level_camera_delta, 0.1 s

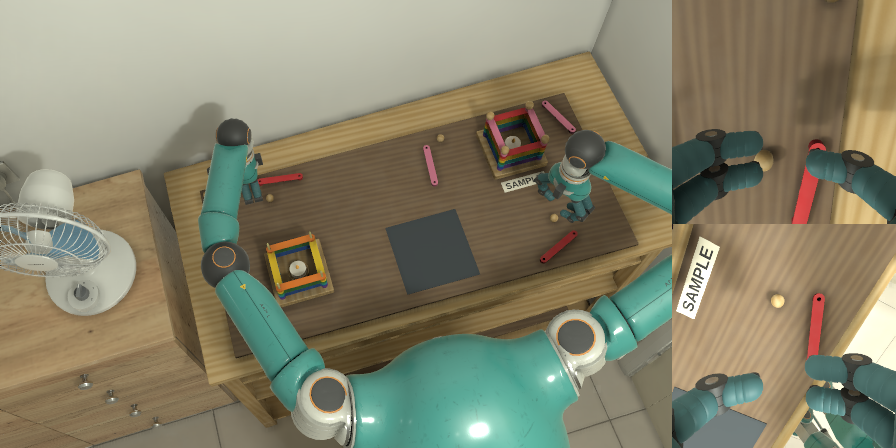R 384 1429 689, 0 100 0, 71 0 -71, 27, tips 0 -22 130, 12 21 131, -12 22 131. L -305 1524 807, -1 100 0, -23 0 97, 27, tips 0 23 129, 12 -22 131, -12 -21 131. Base. Camera 1585, -6 91 42, 100 7 0

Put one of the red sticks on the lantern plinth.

R500500500500500500501t500500500i500500500m500500500 L500500500500500500501t500501500i500500500m500500500 B500511455
